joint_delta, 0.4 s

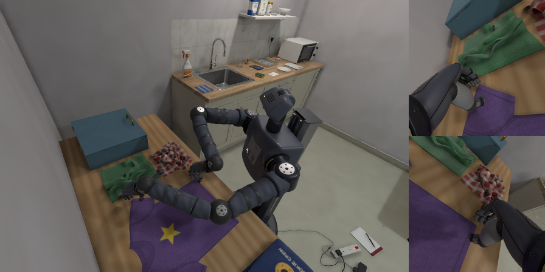R joints 101 -2 -103 102 -96 109 -23, 425 24 844, 0 0 -100, 56 -83 0, 34, tips 15 23 125, 21 71 126, 4 71 125, -12 72 122, -28 74 109. L joints 78 20 -65 52 78 -63 -17, 725 106 845, -1 0 -100, -72 69 0, 34, tips 15 -23 125, 21 -71 126, 4 -71 125, -12 -72 122, -28 -74 109. Torso joints 559. Base. Camera 571 696 1690, -19 -76 -62, -98 18 9

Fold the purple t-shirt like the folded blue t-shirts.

R490499505498493506501500t500500500i500500500m500500501r500501500l500500500 L497499500497501502493500t500500500i500500500m500500501r500500500l500500500 B500500500
